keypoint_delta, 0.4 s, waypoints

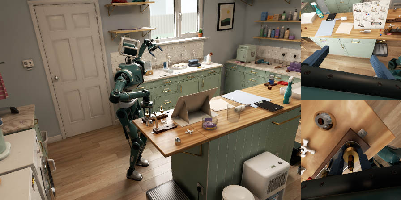R -81 864 1760, 0 100 1, -99 0 17, 36. L 59 433 2472, 58 57 -58, -81 36 -46, 110. Base. Camera 1811, -2 38 93, 100 6 0

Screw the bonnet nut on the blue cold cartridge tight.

R500500500515500496484499504 L500500500
